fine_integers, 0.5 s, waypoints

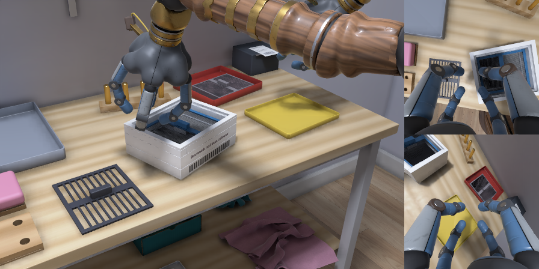R 538 -192 181, 66 7 -75, 1 -100 -8, 50, tips 0 -34 179, 35 0 179, 0 35 179, -34 0 179. L 644 222 140, 35 -2 -94, 50 -84 20, 55, tips 0 37 179, 37 0 179, 0 -37 179, -37 0 179. Base. Camera 59 787 544, 53 -69 -49, -79 -62 0
53835,-19165,18054,-28648,334,-10809,4957,0,-3436,17883,3469,22,17881,-7,3480,17858,-3442,5,17907,64370,22226,13995,28602,8384,5060,5491,0,3713,17889,3735,28,17858,8,-3738,17860,-3739,5,17857,0,0,0

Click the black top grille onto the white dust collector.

53853,-19158,18048,-28652,337,-10803,4956,0,-3392,17884,3463,22,17885,-9,3470,17862,-3434,5,17911,64851,31917,13235,23820,13879,8731,5472,0,3722,17888,3791,28,17862,7,-3751,17855,-3789,5,17862,17,6,0
